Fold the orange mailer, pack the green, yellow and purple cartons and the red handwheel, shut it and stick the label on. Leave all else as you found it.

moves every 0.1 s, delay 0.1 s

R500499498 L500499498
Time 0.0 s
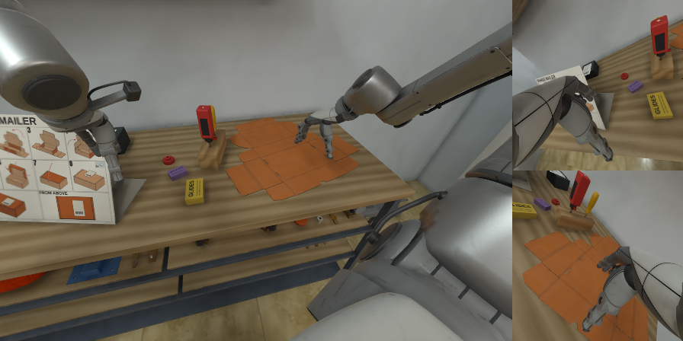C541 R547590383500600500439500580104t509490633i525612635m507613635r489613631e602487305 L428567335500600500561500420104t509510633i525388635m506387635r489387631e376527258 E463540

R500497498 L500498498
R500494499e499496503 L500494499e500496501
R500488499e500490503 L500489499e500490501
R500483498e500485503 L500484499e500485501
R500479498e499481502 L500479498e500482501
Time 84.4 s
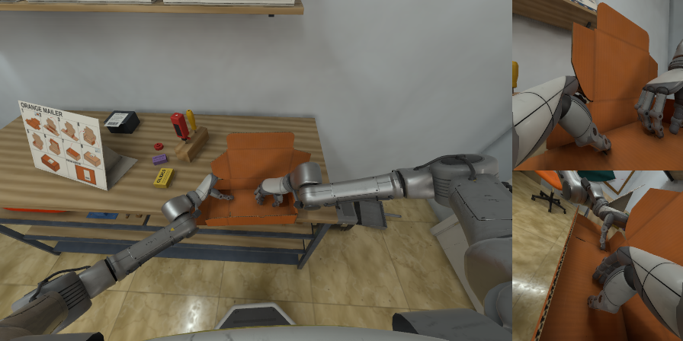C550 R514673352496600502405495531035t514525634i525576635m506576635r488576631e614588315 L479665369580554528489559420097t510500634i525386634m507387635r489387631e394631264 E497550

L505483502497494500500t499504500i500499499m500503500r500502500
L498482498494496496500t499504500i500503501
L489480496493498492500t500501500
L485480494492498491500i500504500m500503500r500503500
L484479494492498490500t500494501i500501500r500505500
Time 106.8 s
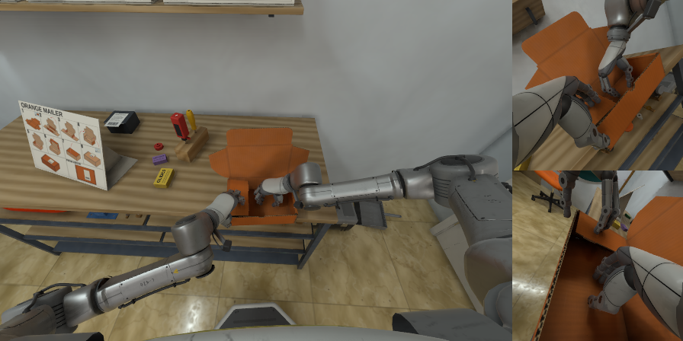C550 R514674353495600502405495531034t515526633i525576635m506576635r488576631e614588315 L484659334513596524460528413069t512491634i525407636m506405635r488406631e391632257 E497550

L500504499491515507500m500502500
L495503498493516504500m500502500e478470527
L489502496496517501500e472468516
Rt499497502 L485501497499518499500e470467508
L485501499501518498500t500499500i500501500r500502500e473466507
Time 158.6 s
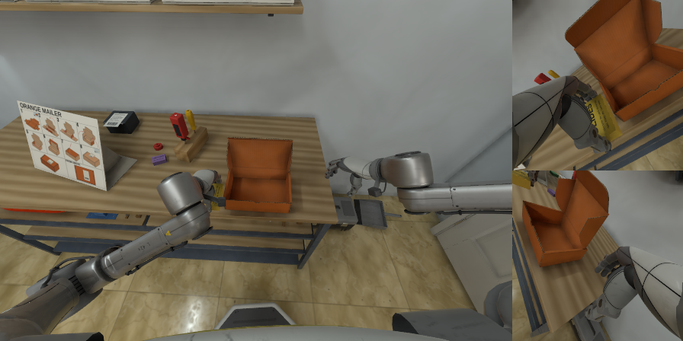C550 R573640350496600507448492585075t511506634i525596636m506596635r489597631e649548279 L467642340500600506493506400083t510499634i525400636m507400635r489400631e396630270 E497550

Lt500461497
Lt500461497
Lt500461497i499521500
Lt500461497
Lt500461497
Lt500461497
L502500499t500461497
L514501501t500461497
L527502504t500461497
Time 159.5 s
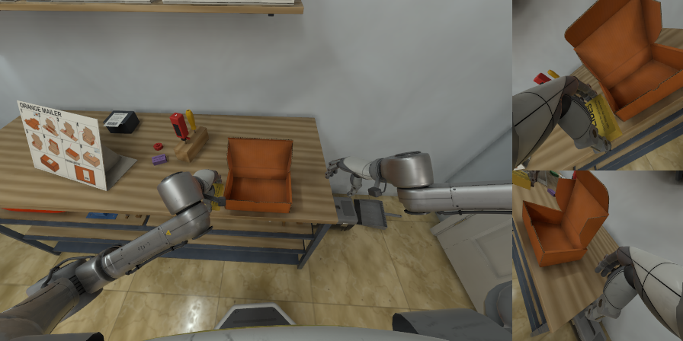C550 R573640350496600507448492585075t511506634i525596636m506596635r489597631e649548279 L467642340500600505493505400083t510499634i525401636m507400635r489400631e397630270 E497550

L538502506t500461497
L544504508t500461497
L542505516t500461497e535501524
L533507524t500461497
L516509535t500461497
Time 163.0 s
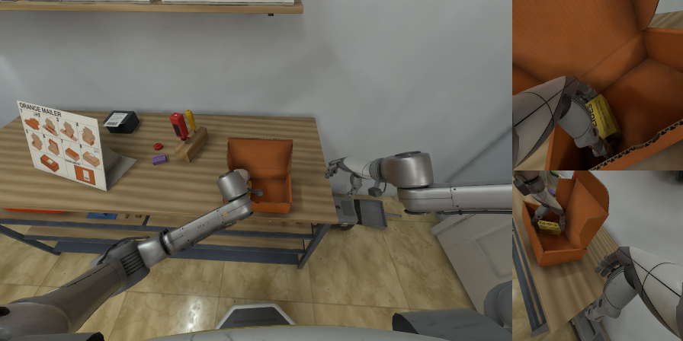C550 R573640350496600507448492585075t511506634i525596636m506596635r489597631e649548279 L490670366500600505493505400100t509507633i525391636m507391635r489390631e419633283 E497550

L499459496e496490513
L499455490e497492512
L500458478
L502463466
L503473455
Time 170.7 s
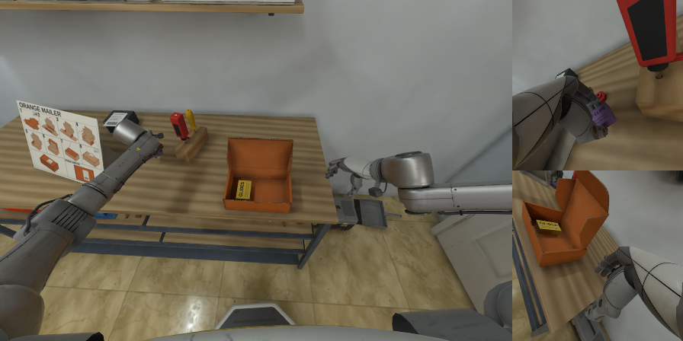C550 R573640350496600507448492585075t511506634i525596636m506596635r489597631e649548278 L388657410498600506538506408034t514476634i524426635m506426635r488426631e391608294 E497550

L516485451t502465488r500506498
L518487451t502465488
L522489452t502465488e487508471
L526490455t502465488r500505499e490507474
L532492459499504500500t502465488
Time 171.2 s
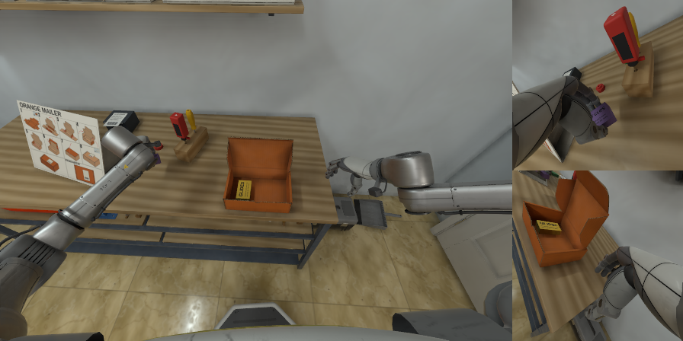C550 R573640350496600507448492585075t511506634i525596636m506596635r489597631e650548279 L399648384497600506538507408034t514476634i524426635m506426635r488427631e379614273 E497550

L538494463498508500500t502465488
L542496468498510499500t502465488
L545497471499510499500t502465488
L546497472499510500500t502465488
L546497472499510500500t501465488e508508500
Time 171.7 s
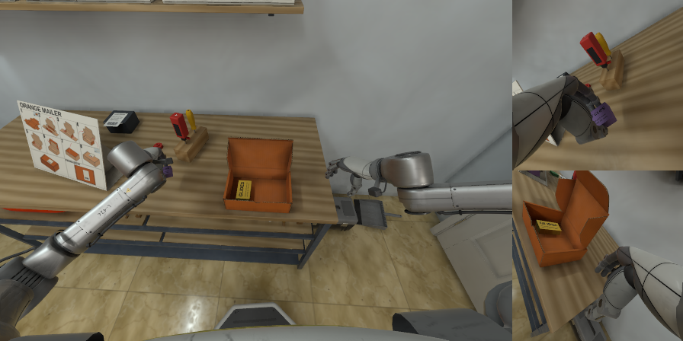C550 R573640350496600507448492585075t511506634i525596636m506596635r489597631e649548279 L418645368498600506526507404034t514476634i524426635m506426635r488426631e379618267 E497550

L547497473499509499500t501465488e509508502
L547498473499509499500t501465488e512509503
L547497473499510499500t501465488
L546497473499510500500t501465488
L546497473499509500500t501465488
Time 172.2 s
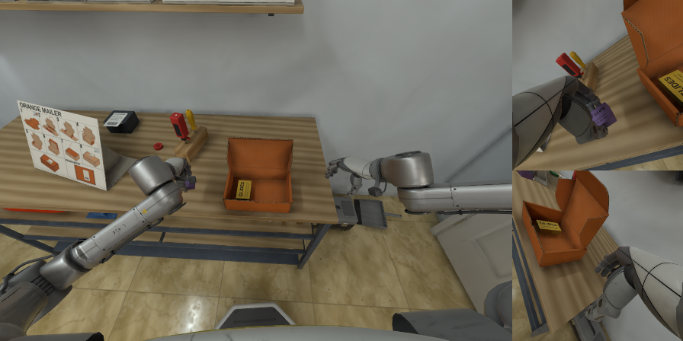C550 R573640350496600507448492585075t511506634i525596636m506596635r489597631e649548279 L443643354499600506509506401034t514476634i524426635m506426635r488426631e385623266 E497550

L545497474499509499500t501465488
L541497476499509499500t501465488
L534498480499507500500t501465488
L519499488500504500500t500465488e508502505
L506499495t500465488e501499503
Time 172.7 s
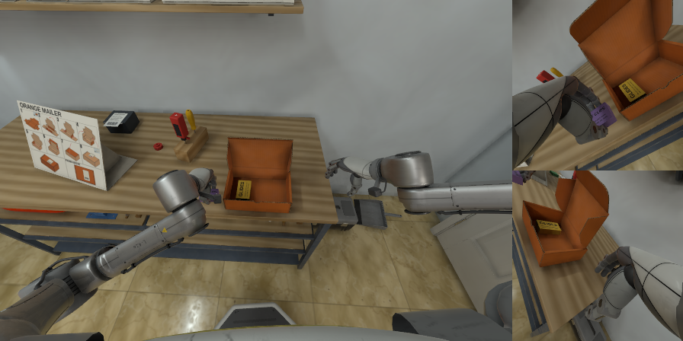C550 R573640350496600507448492585075t511506634i525596636m506596635r489597631e649548279 L465642342500600506494506400034t514476634i524426635m506426635r488426631e395629269 E497550

Lt500465488
Lt500465488
Lt500465488
Lt500465488
Lt500465488
Lt500465488
Lt500465488
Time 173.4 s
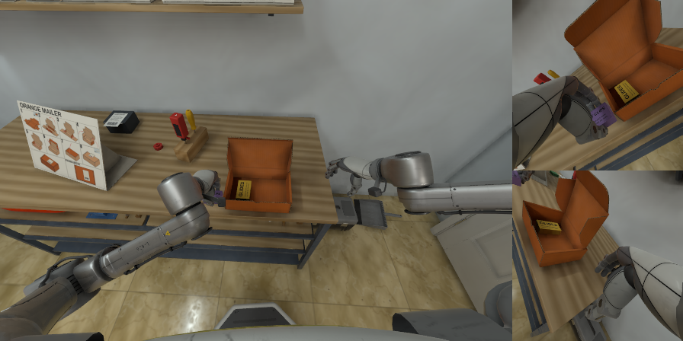C550 R573640350496600507448492585075t511506634i525596636m506596635r489597631e649548279 L467642341500600506493506400034t514476634i524426635m506426635r488426631e395629270 E497550

Lt500465488
L502500499t499465488
L516501502t499465488
L532502505t499465488i499519495
L544503507t499465488
L549505510t499465488e541505525
L541507521t499465488m500509497
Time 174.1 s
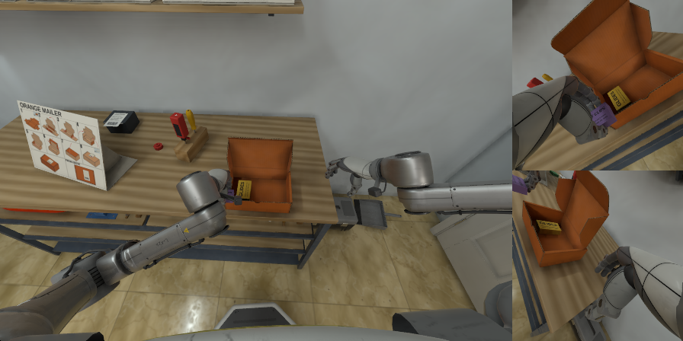C550 R573640350496600507448492585075t511506634i525596636m506596635r489597631e649548279 L479643343500600506493506400034t514476634i525426635m506426635r488426631e406632276 E497550

L527510533t499465488
L510514543t499465488
L497518545t499465488
L494529535t499465488e499495507
L496539521t499465488e499501498
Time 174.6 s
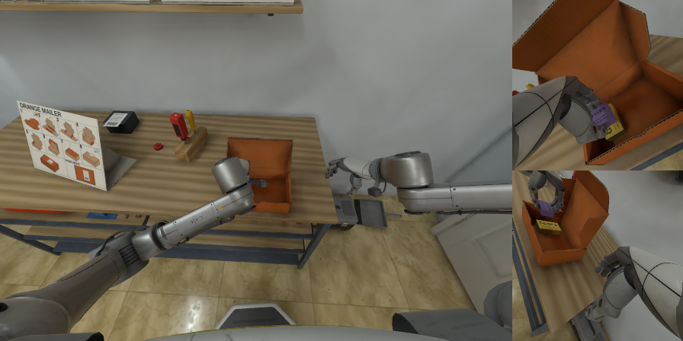C550 R573640350496600507448492585075t511506634i525596636m506596635r489597631e649548279 L491652363500600505493505400034t514476634i525426635m507426635r488426631e418629288 E497550

L497535508t499465488
L498524501501500499500t499465488
L498512499t499465488
Lt498465488
Lt498465488
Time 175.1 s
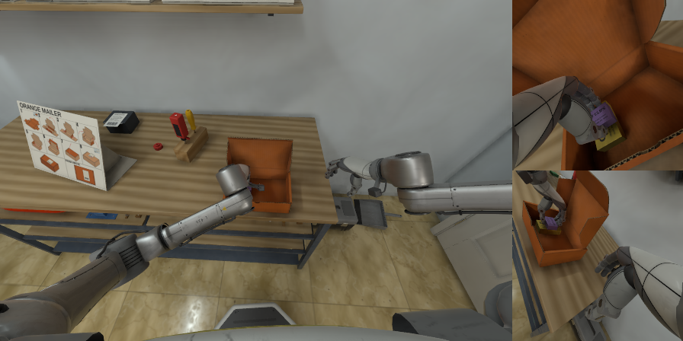C550 R573640350496600507448492585075t511506634i525596636m506596635r489597631e649548279 L490665367500600505492505400034t514476634i525426635m507426635r488426631e418631285 E497550

Lt498465488m500509498
Lt498465488r501506498
Lt498465488
Lt498465488
L498499499t498465488i498519494
Lt498465488
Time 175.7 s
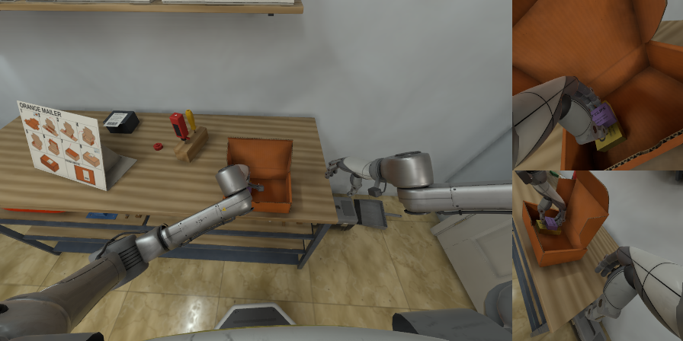C550 R573640350496600507448492585075t511506634i525596636m506596635r489597631e649548279 L490665367500600506493506400034t514476634i525426635m507426635r489426631e418631285 E497550

Lt498465488
Lt498465488
Lt498465488
Lt498482496i499510498m500505499r500503499
Lt500499500i500501500m500501500r500501500
Lt500501500i500499500m500499500r500499500
hold
Lt500499500i500499500m500499500r500499500
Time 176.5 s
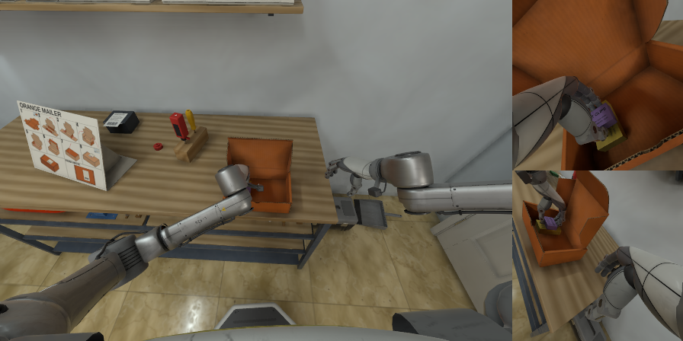C550 R573640350496600507448492585075t511506634i525596636m506596635r489597631e649548279 L490665367500600506493506400038t514479634i525425636m507425636r489425631e418631285 E497550

Lt500500499i500499500m500499500r500499500
Lt500503500i500495500m500494500r500495500
Lt499506500i500492500m500492500r500491500
Lt499505500
Lt500502500m499497500
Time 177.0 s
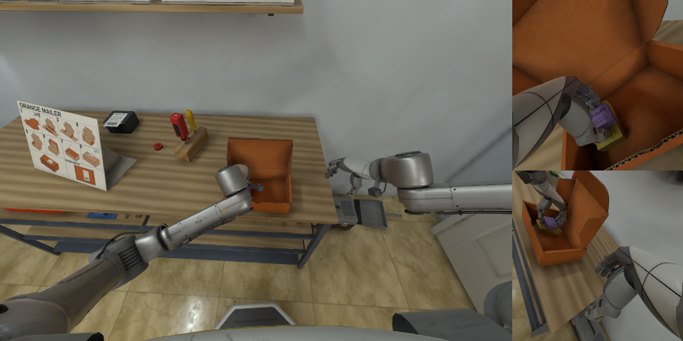C550 R573640350496600507448492585075t511506634i525596636m506596635r489597631e649548279 L490665367500600506493506400049t513483634i525418636m507418636r489418631e418631285 E497550

Lt500499500
hold
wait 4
L499491499
L499476498
L500464491
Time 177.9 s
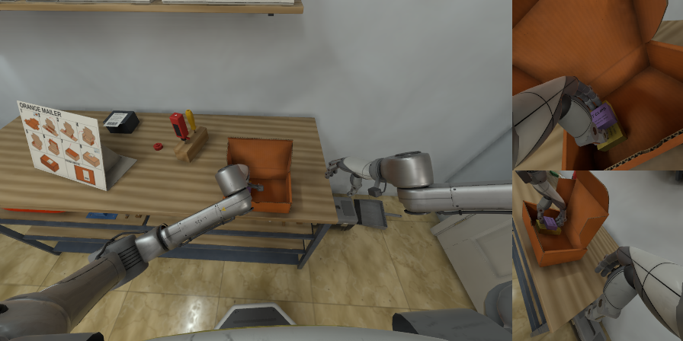C550 R573640350496600507448492585075t511506634i525596636m506596635r489597631e649548279 L490664367500600505493506400050t513483634i525416636m506416636r489415631e418631285 E497550

L501459479e497495506
L502464466
L503474455
L498483451t500503500i500497500m500497500r499497500
L486488455t499506500i500494500m500493500r499494500e487507481
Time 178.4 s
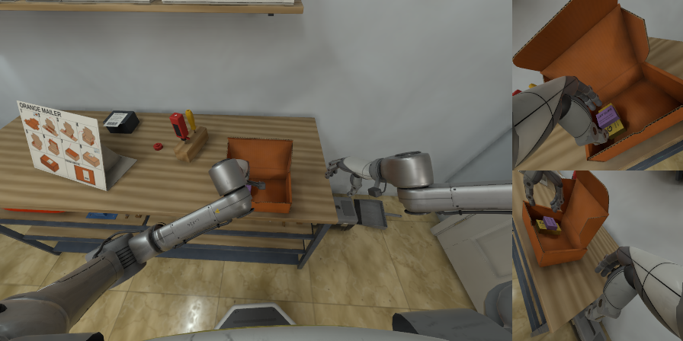C550 R573640350496600507448492585075t511506634i525596636m506596635r489597631e649548279 L491647354501600506493506400050t513483634i525416636m506416636r489415631e417631284 E497550

L470492465t499509500i500491500m500491500r500491500e473502480
L455496478t499508500i500492500m500492500r500492500e462497477
L447499486e456493474
L445500489e454489471
L446499489e453485469
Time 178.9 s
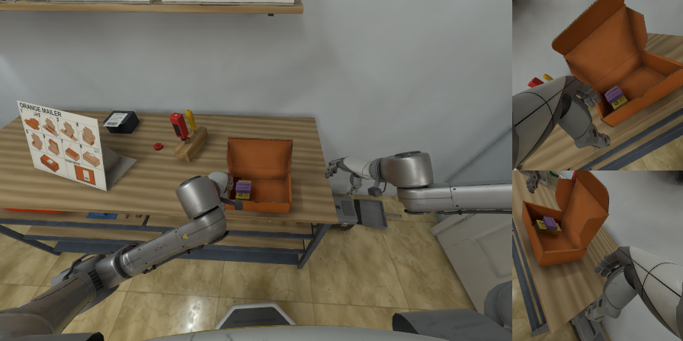C550 R573640350496600507448492585075t511506634i525596636m506596635r489597631e649548279 L471643338501600506493506400071t511493634i525405636m506405636r489405631e396630268 E497550

L447498488500501500500
L447498486500502500500
L446498485499504501500
R498499491499501499500t500502500i500499500m500497500r500496500 L447498484499505501500
R495499477499502499500t501504500i500497500m500495500r500495500 L448498483500505500500
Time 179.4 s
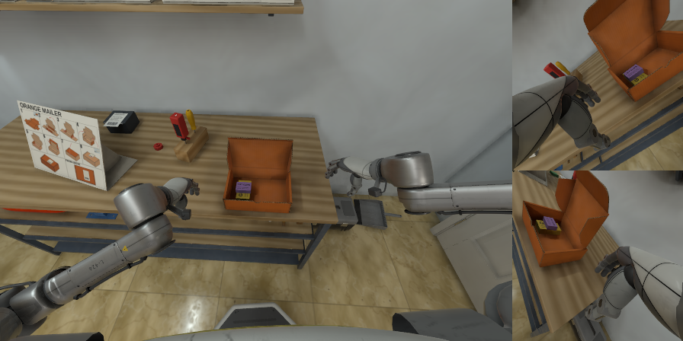C550 R573640350496600507448492585074t511506634i525596636m506596635r489597631e649548279 L443642331500600505488505401072t511493634i525405636m506405636r488405631e371617248 E497550

R494499467498503499500m500495500 L447498482500504500500e459453455
R493499463498503499500t501503500i500497500r500498500 L448497482500504500500
R495500472499503499500i500497500 L448497483500505500500
R497500486t500506500m500498500 L448498484500505500500
R499500497499500500500t500500499i500501500m500499500 L448499484499504500500
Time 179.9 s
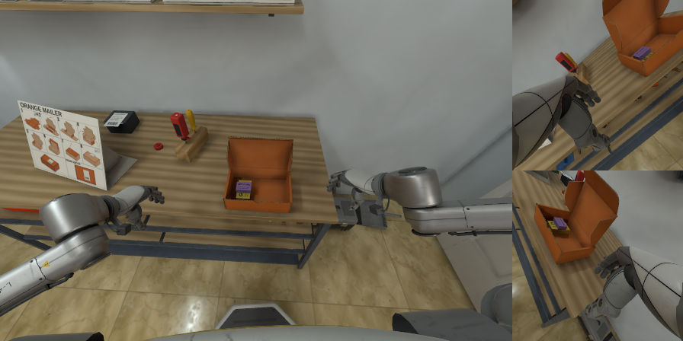C550 R571640336498600504453495588066t512510634i525592636m506591635r489592631e652549274 L418641324501600505480505402072t511493634i525405636m506405636r488405631e355595228 E497550

Rt500501500i500500499 L448499484499504501500
Rt500498500i500499500m500501500 L451498485500504501500
L457497485500504500500
Ri500499500 L470498489500503500500
L487499495
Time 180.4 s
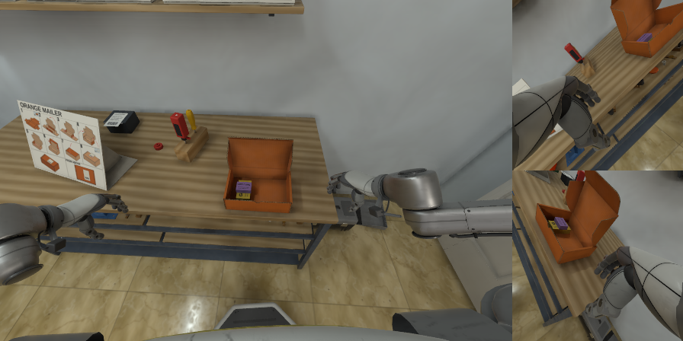C550 R571640336498600503453496588063t512511634i525591636m506590635r489592631e652549274 L392640316501600504471504404072t511493634i525405636m506405636r488405631e348563214 E497550

L497499499
hold
hold
hold
hold
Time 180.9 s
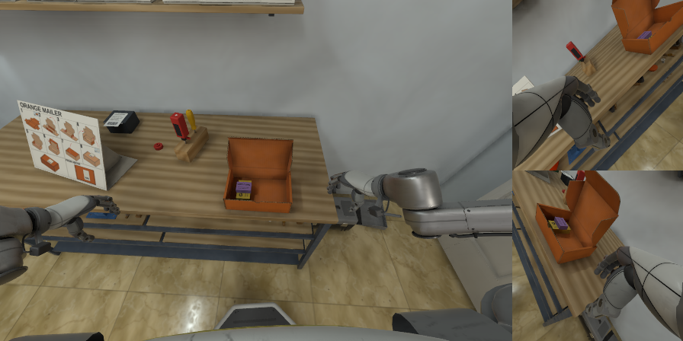C550 R571640336498600503453496588063t512511634i525590635m506591635r489592631e652549274 L388640315501600504470504405072t511493634i525405636m506405636r488405631e348559213 E497550

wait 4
R501500499 L501500499
hold
L501499499
hold
hold
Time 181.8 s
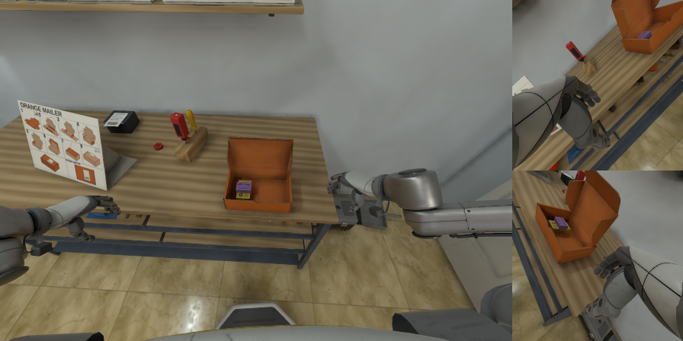C550 R571640336498600503453496588063t512511634i525590635m506591635r489592631e652549274 L389640315501600504471504405072t511493634i525405636m506405636r488405631e348559213 E497550

hold
B500503499
B501507498
B501513496
B501519495
B502525493
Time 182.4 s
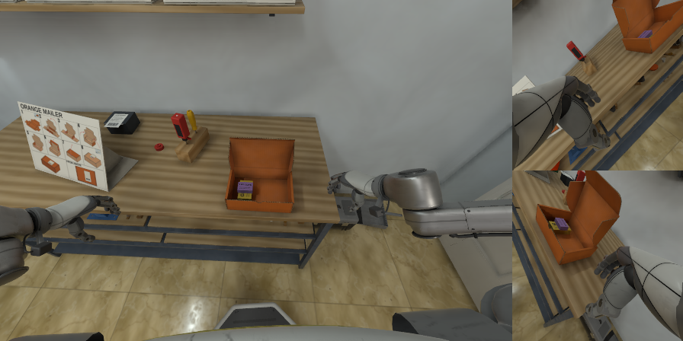C550 R570640336498600503453496588063t512511634i525590635m506591635r489592631e652549274 L388640315501600504471504405072t511493634i525405636m506405636r488405631e348559213 E497550

R498498498 B502529492
B503534490
B503539489
B504545487
B504549486
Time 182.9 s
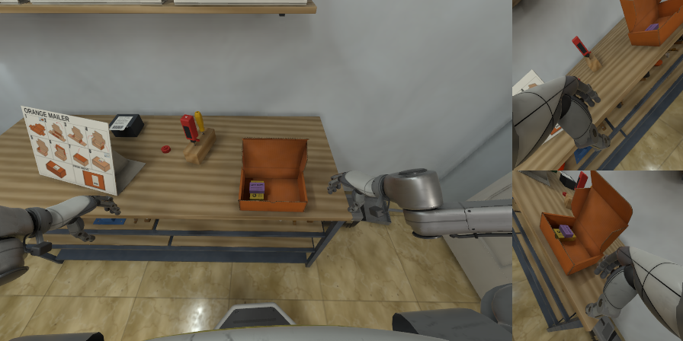C550 R571640336498600503453496588063t512511634i525590635m506591635r489592631e651548274 L388640315501600504471504405072t511493634i525405636m506405636r488405631e347559213 E497550

B504553485
B505556484
B506560483
B506564482
B505567482
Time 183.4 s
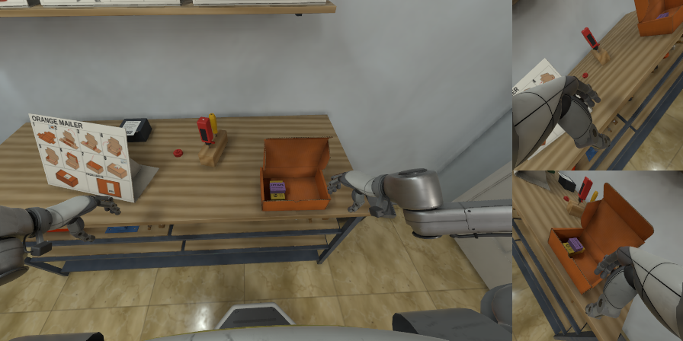C550 R571640336498600503453496588063t512511634i525590635m506591635r489592631e654548275 L388640315501600504471504405072t511493634i525405636m506405636r488405631e351559212 E497550

B506569481
B506570480
B507572479
B507574479
B507575479
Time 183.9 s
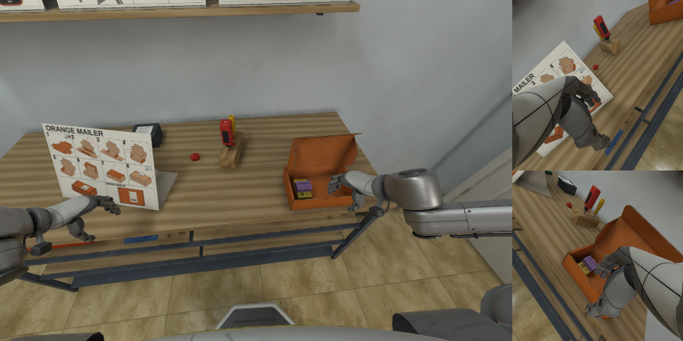C550 R571640336498600504453496588063t512511634i525590635m506591635r489592631e651548274 L389640315501600504471504405072t511493634i525405636m506405636r488405631e348559213 E497550

B506575479
B506575479
B507575479
B507574479
B507573479
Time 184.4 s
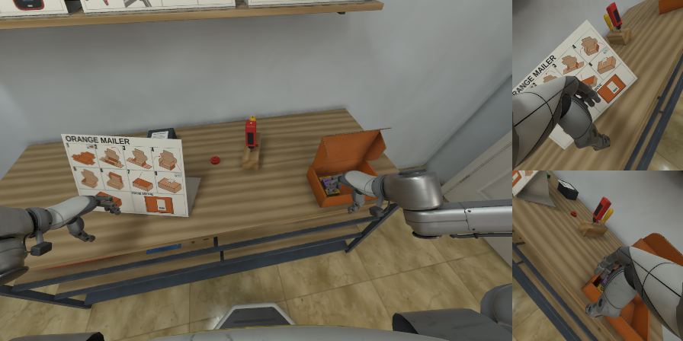C550 R571640336498600504453496588063t512511634i525590635m506591635r489592631e655549275 L389640315501600504470504405072t511493634i525405636m506405636r488405631e352559212 E497550

B506572480
B506570480
B506567481
B506564482
B505561483
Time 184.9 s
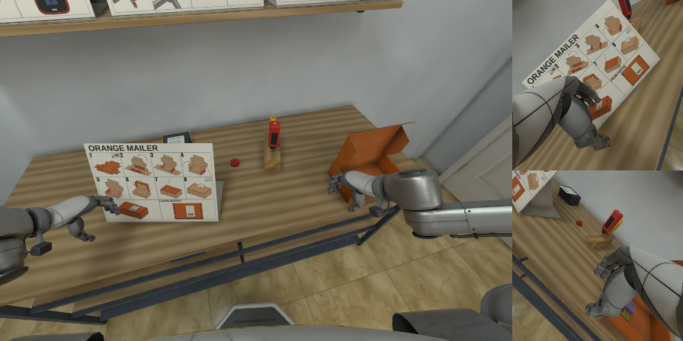C550 R571640336498600504453496588063t512511634i525590635m506591635r489592631e655548275 L389640315501600504470504405072t511493634i525405636m506405636r488405631e352559212 E497550

B505557484
B505554485
B504550486
B504545487
B503541488
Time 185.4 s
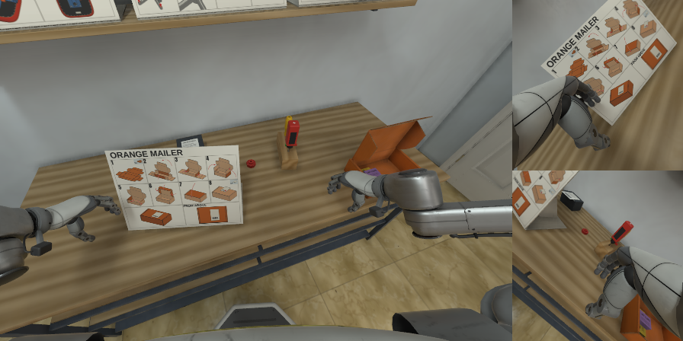C550 R571640335498600503453496588063t512511634i525590635m506591635r489592631e652548274 L389640315501600504470504405072t511493634i525405636m506405636r488405631e349559213 E497550

B503536490
B502531491
B502525493
B502520494
B501515496
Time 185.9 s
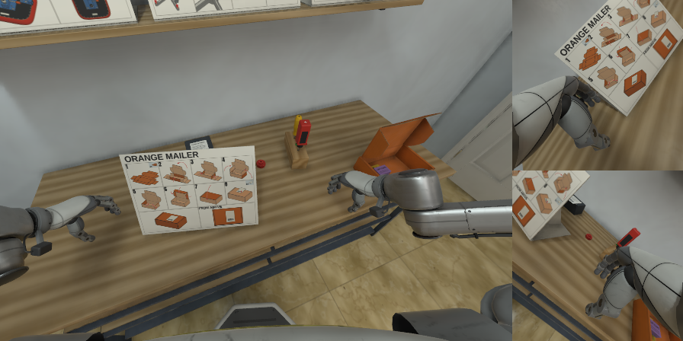C550 R571640335498600503453496588063t512511634i525590635m506591635r489592631e653548274 L389640315501600504470504405072t511493634i525405636m506405636r488405631e350559213 E497550

B500510497
hold
hold
hold
hold
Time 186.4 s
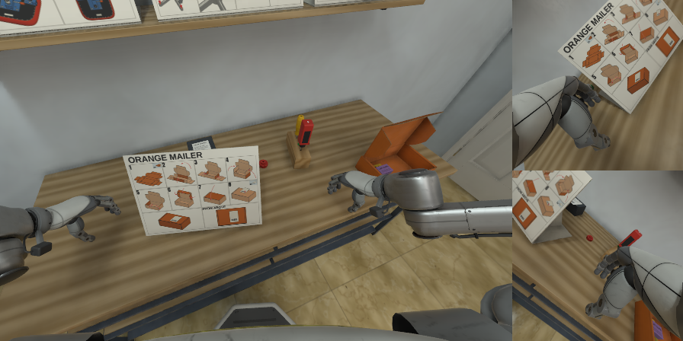C550 R571640335498600503453496588063t512511634i525590635m506591635r489592631e652548274 L389640315501600504470504405072t511493634i525405636m506405636r488405631e348559213 E497550

hold
hold
R490501511500498500500 L490501511500503500500
R481504524500497500500 L481502525500506500500
R474506536500496500500 L473502537500508500500
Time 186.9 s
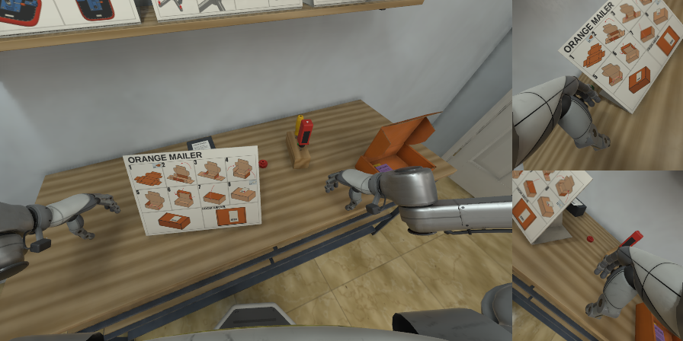C550 R568640339498600503451496587063t512511634i525590635m506591635r489592631e651550277 L386641319501600504468504405072t511493634i525405636m506405636r488405631e348558216 E497550

R471506540500495500500 L467502541500508500500e497484542
R469505540501495500500 L465500541501508500500e499500536
R468504538501495500500 L467500539501509500500e500518532
R469504537501495500500 L468500539501509500500
R469505539501495501500 L471502541501510500500
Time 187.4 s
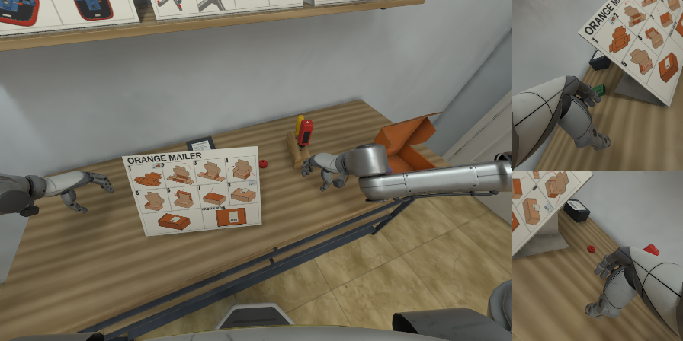C550 R552645359498600502444497582063t512511634i525590635m506591635r489592631e640558297 L369643339502600504453504412072t511493634i525405636m506405636r488405631e346555235 E497550

R469507540501495501500 L477503545501511500500
R470506541502495500500e465505536 L485504548501511500500
R470506540502495500500e464502534 L499506548500510501500
R470505540501495501500 L512507546500510501500
R470505539501496501500 L526507541501509501500
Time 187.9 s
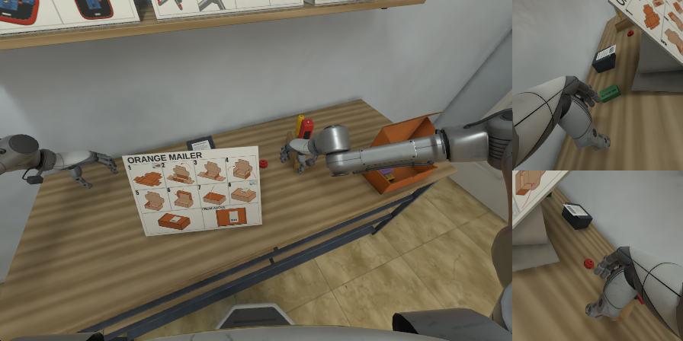C550 R534648383497600503435496576063t512511634i525590635m506591635r489592631e618559319 L363646367505600503435506424072t511493634i525405636m506405636r488405631e355578263 E497550

R471505539501496500500 L535508536501507502500
R470505539501495500500 L540508532501507502500
R471505538501495500500 L541507531501506501500e524511538
R473505535501496500500 L538507527500506500500e524508535
R478504529502496500500 L532506522500505500500
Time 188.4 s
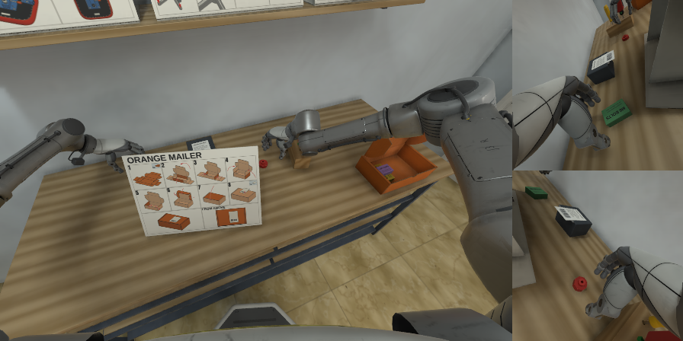C550 R519652402497600502429496570063t512511634i525590635m506591635r489592631e598557331 L380651383504600503427505432072t511493634i525405636m506405636r488405631e364585279 E497550

R488501517 L519503511
L507499502
L502497498501500501500
hold
R501500498
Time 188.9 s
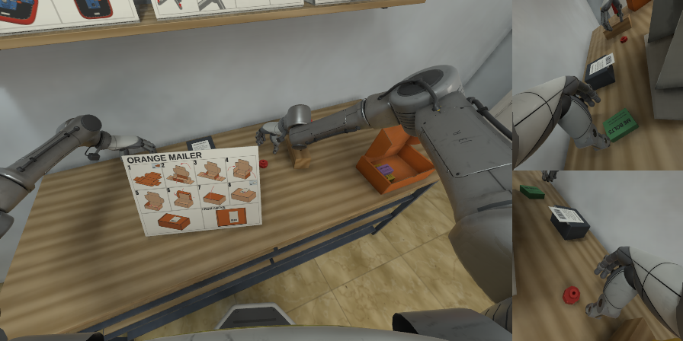C550 R514652409497600504427495568063t512511634i525590635m506591635r489592631e585554336 L387652388504600503424505435072t511493634i525405636m506405636r488405631e369586286 E497550

hold
hold
hold
hold
hold
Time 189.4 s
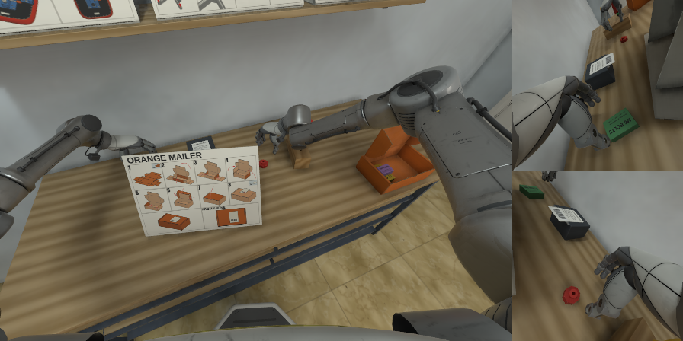C550 R514652409497600504427495568063t512511634i525590635m506591635r489592631e585555335 L387652388504600503424505435072t511493634i525405636m506405636r488405631e369586286 E497550

hold
R501500497
hold
hold
R501499497
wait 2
R496510494 L504510497500499500500
